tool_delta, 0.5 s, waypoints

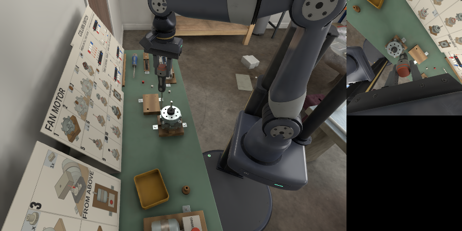R -17 395 553, -1 100 0, -96 -1 28, 30. Base. Camera 652, 4 75 67, 100 -5 0

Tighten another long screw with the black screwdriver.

R502494513501499578491 B500500500
